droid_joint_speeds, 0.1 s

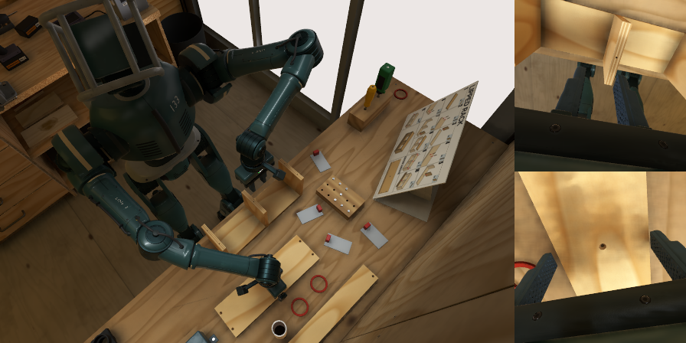R joints 80 -1 -107 38 -81 74 130, 574 -42 35, -6 0 -100, -100 4 6, 110. L joints 116 37 -112 120 -74 75 -103, 370 119 227, 0 -1 -100, 0 -100 1, 34. Torso joints 442. Base. Camera 766 -147 1147, -40 28 -87, 68 73 -8

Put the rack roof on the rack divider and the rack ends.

[-0.04, -0.02, -0.01, -0.03, -0.01, -0.03, -0.01, 0.00, 0.00, 0.00, 0.00, 0.00, 0.00, 0.00, 0.00, 0.69, 0.000, 0.000, 0.000, 0.00]
